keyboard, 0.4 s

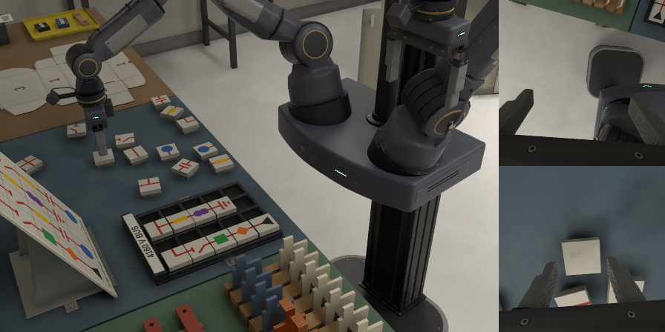R -398 793 1247, 0 100 0, -32 0 95, 57. L 261 455 862, 0 100 0, -60 0 80, 110. Base. Camera 850, -2 57 82, 100 4 0

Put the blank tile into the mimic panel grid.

R> a1 f28 x16
